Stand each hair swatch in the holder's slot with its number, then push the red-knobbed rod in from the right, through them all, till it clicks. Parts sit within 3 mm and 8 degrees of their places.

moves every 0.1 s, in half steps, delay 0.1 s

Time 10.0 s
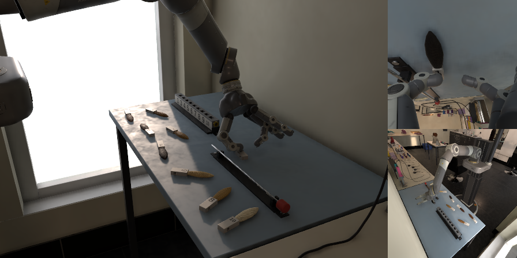C524 R544620489526584453594490533036t500469658i530624657m500528660r470624657e479499462

R499506498
R500506500
hold
hold
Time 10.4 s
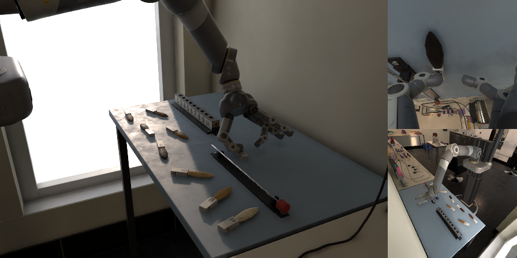C524 R544621489526584453594490533035t500470657i530624657m500528660r470624657e479500462

R503504503t500495501m500504500
R507504508
R514504516t500494501
R518504523
R514500516t500497501
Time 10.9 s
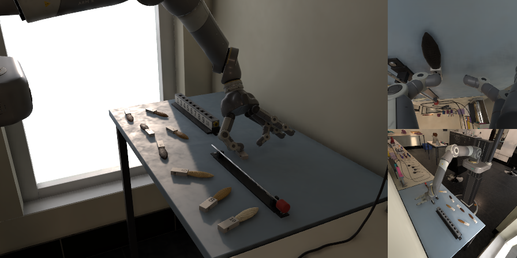C524 R545621491525584453594490533042t500466657i530624657m500532661r470624657e479502463

R504496507
R501486502
R498476501t500501500
R493458504504506505500t500502500
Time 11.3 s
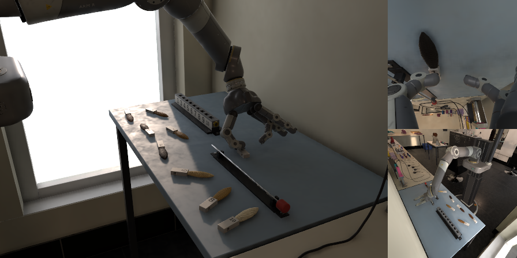C524 R547619493525584453594490533045t500463658i530624657m500532661r470624657e478504464

R485450507508510510500
R476468504505504509500
R468498498501496502500
R476520497497494491500
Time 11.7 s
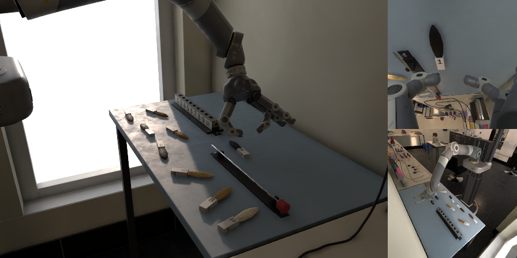C524 R544611494520587455595493529044t500465658i530624657m500532661r470624657e479496461

R489524497494496481500
R496518499494498487500
hold
hold
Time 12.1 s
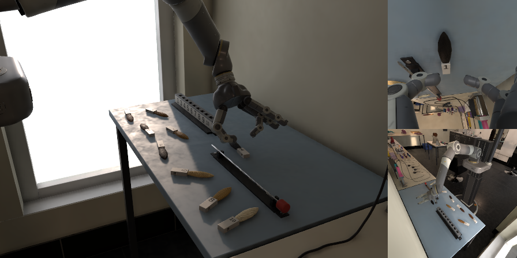C524 R540615494529583453593486533044t500465658i530624657m500532660r470624657e476495464

hold
hold
hold
R494518496t500510500m500491500
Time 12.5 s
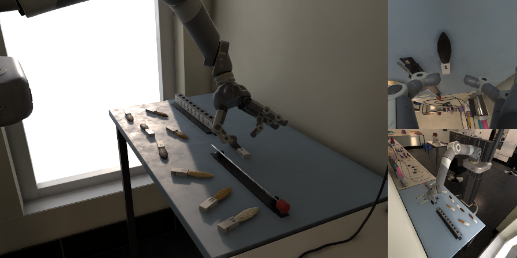C524 R540615494529583453593486533044t500465658i530624657m500532660r470624657e476495464

R491536492500498500500t500514500m500487500
R494536496m500487500
R497522499t500510499m500488499
R498512501t500506500m500494500
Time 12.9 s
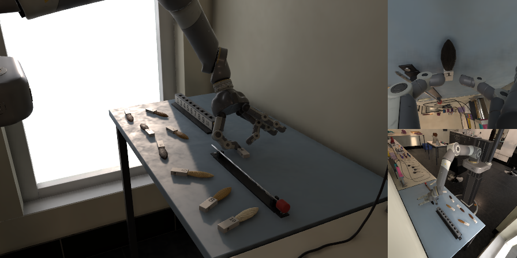C524 R539621493529583453593486534022t500476658i530624657m500522661r470624657e477498464

R500512500t500504501m500495500
Rt500494501m500497499
Rt500497500i500496504m500491496r500497503
Rt500502498i500493506m500485492r500493506
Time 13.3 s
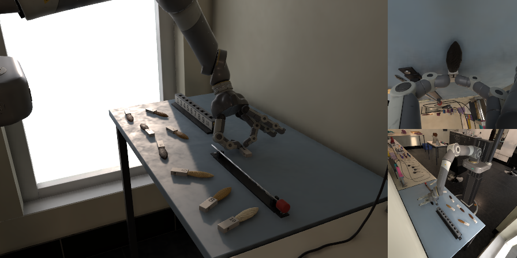C524 R539622493529583453593486534008t500484656i530624657m500514660r470624657e477498465

Rt500505498i500493506m500484491r500493506
Rt500505500i500492506m500491495r500492506
Rt500500505i500506495m500510506r500505495
hold
